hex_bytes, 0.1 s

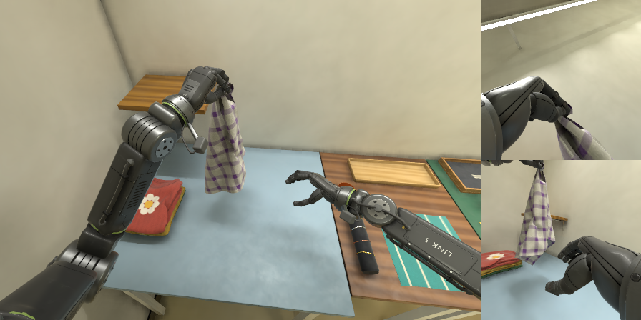R 147 490 352, -73 67 13, -24 -44 86, 50, tips 13 8 105, 18 70 106, 3 71 106, -10 71 102, -23 72 91. L -31 230 447, 53 42 74, -25 91 -34, 0, tips 11 -37 103, 18 -33 102, 5 -45 107, -8 -36 47, -18 -35 42. Base. Camera 706, 0 72 70, 100 0 0

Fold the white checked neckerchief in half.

7EE87584184D8A186F618800800800800800800800800800800800800800800800800800800800800800FFE800800800800800800800800800800800800800800800800800800
